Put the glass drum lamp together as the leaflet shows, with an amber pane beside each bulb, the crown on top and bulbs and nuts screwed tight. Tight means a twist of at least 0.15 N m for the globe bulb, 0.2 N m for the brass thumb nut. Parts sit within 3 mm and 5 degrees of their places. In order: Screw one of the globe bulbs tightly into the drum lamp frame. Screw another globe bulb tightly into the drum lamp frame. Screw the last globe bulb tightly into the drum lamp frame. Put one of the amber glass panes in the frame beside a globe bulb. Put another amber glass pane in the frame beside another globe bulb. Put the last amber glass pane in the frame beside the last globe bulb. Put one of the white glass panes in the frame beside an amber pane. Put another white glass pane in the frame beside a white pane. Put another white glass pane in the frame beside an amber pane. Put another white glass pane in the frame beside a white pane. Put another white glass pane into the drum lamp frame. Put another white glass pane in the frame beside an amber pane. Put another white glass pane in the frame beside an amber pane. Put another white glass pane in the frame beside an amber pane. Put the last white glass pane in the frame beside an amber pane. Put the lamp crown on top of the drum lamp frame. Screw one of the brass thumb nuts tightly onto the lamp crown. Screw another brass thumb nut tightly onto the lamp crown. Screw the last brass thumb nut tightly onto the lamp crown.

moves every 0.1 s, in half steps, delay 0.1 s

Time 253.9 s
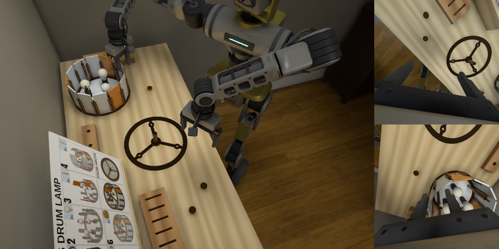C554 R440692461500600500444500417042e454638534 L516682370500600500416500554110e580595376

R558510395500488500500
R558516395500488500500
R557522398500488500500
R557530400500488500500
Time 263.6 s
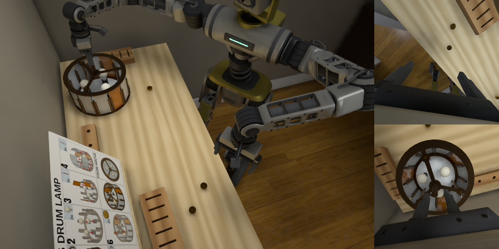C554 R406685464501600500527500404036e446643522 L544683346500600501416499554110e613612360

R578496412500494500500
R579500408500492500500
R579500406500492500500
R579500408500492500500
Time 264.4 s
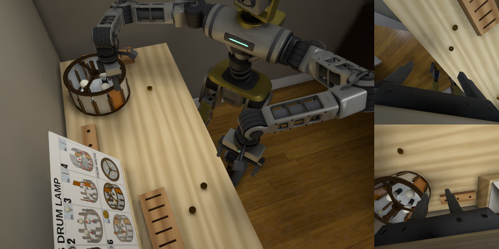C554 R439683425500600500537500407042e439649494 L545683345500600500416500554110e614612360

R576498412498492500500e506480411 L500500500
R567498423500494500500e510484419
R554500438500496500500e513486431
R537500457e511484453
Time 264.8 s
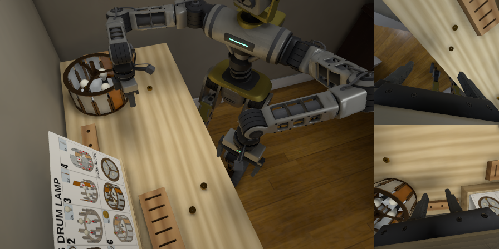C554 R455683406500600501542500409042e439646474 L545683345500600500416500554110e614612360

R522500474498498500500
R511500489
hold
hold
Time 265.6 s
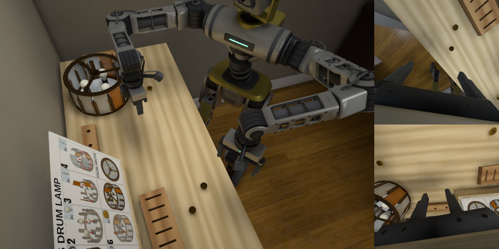C554 R462683399500600500544500410042e441644467 L546683345500600500416500554110e614612361

R502498500 L504500502 B481499540
B476499552
R502498500 B471498561
L502498500 B468498568
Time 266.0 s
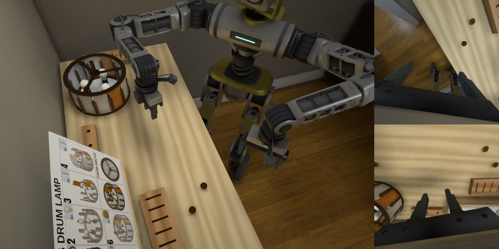C554 R476683394500600500555500417042e446644460 L567683351500600500409500542110e630612373

R502500500500498500500 B466498573
B466498575
B466498573
B467498569
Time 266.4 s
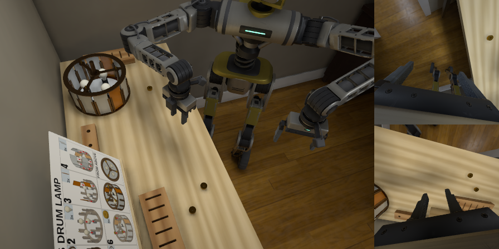C554 R502683389500600500573500431042e458644447 L600683368500600500402500521110e656612402

B470498563
B475498555
B480499544
R498502498 L498502498 B486500531
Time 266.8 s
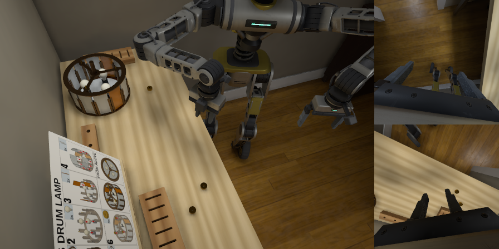C554 R523683390500600500584500446042e470644438 L623683386500600500400500503110e673612432

B492500517
R496500500500502500500 L496500498 B500500505
B511500500
L498502496500500500500 B524500499
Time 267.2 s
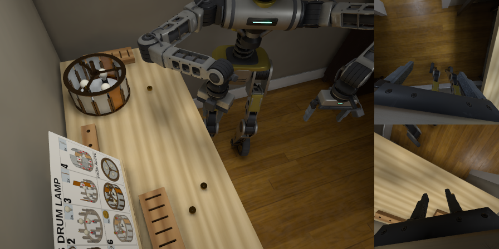C554 R527683389500600500586500449042e474644434 L627683390500600500400500499110e677612440

B537500499
B548500499
B555500500
R500502498 B560500500
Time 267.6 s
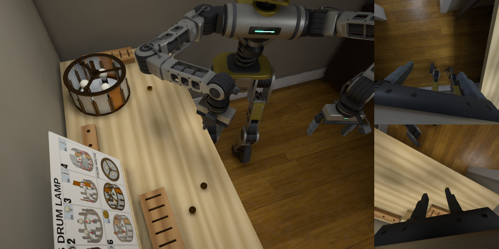C554 R527683373500600500586500448042e473644421 L627683373500600500400500499110e677612427

B562500500
B562500499
B558500499
B551500499
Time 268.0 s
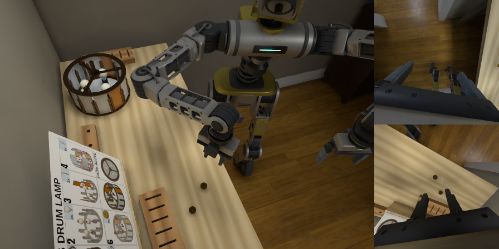C554 R527683346500600500586500448042e474644395 L627683346500600500400500499110e677612400

B541500500
B530500500
B517500500
B506500498
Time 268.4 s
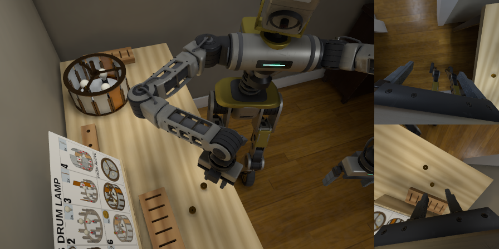C554 R527684329500600500586500448042e474644376 L627684329500600500400500500110e677612381

B500500490
B501500477
B503500463
R496502498 B505500451
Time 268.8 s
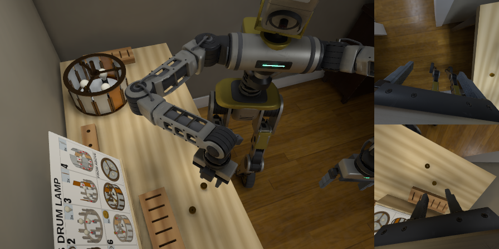C554 R522683331500600500583500444042e471644378 L622683327500600500400500504110e675612376

L498500498 B506500442
B507499434
L498500500 B507499428
B507500425
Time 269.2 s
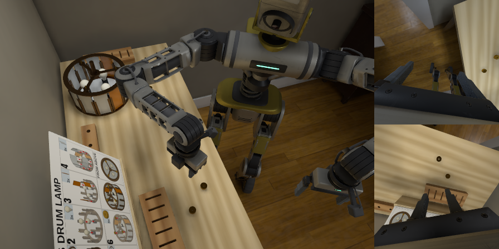C554 R502683341500600500572500430042e461644394 L599683318500600500403500522110e661612358

B506500426
B506499429
B506499434
B505500442
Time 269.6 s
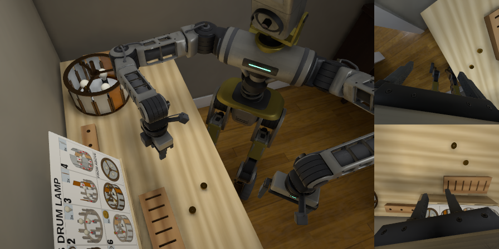C554 R480683357500600500555500416042e453644419 L570683313500600500410500543110e640612339

B504500452
B503500463
L502500500 B502500476
R500500498 B501500489
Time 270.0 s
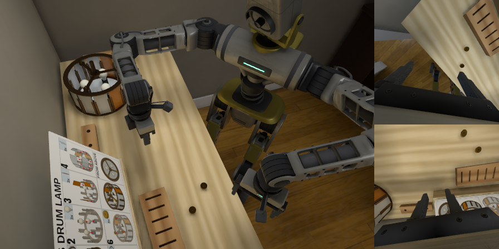C554 R469683370500600500542500409042e450644438 L552683314500600500417500555110e621612328

R502500498 L504500500
hold
hold
R500500500
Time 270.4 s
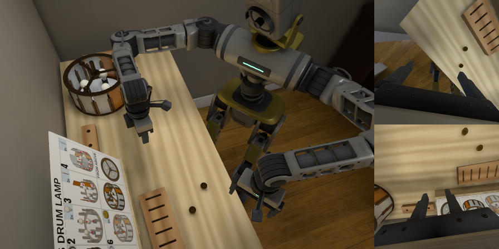C554 R469683370500600500542500409042e450644438 L552683314500600500417500556110e621612328

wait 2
R511500487500494500500
R526504474500486500500
R547516452500476500500
R564532437500468500500
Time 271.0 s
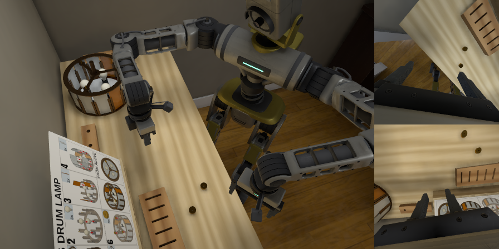C554 R472684367500600500546500411042e451644434 L552683314500600500417500556110e621612328

R571550429500464500500
R573564428500464500500
R569574431500464500500
R567580433498464500500
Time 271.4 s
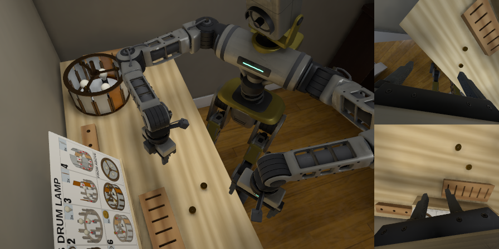C554 R486694353500600501567501426042e459648418 L552683314500600500417500556110e621612328

R563584435498466500500
R562588437498468500500
R562588439498470500500
R558582442498470500500
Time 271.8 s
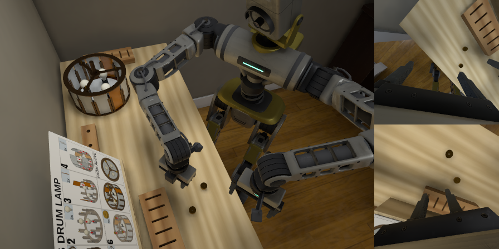C554 R500712338500600501584501446042e472656404 L552683314500600500417500556110e621612328

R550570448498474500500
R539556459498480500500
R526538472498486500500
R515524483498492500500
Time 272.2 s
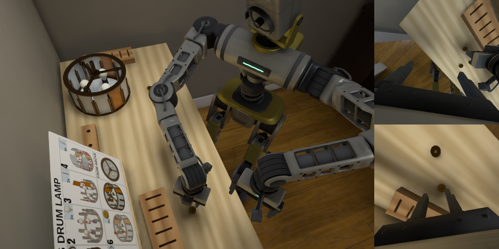C554 R511727328500600501593500463042e487662395 L552683314500600500417500556110e621612328

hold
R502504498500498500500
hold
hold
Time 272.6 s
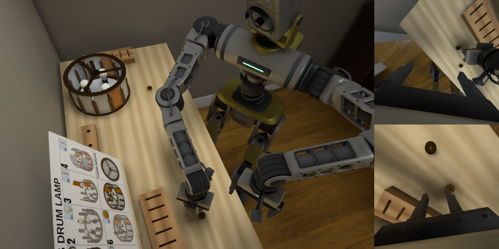C554 R513730325500600500594500467042e491663393 L552683314500600500417500556110e621612328

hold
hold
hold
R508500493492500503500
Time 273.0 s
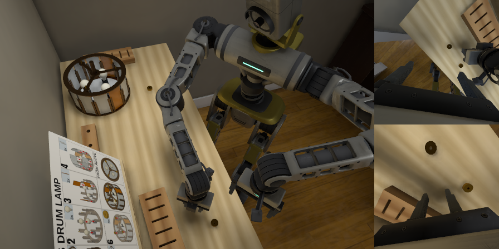C554 R513730325500600500594500467042e492663393 L552683314500600500417500556110e621612328

R517500489484500505500
R531498482473500510500
R540498475465502513500
R542496475465500511500
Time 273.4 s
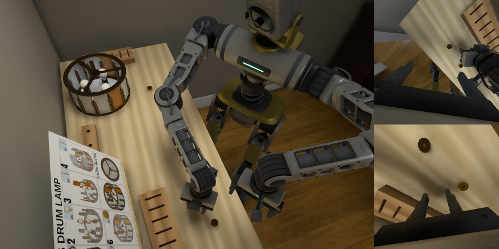C554 R517730323495599489594501467042e490663394 L552683314500600500417500556110e621613328

R535498479471500508500
R523498486478500506500
R515498491486500505500
R508498495
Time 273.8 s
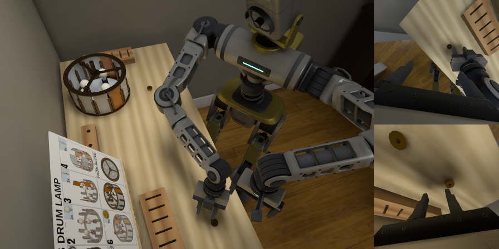C554 R524729318489594467594500466042e489664394 L552683314500600500417500556110e621613328

R504500498498500500500
R500500500
hold
hold
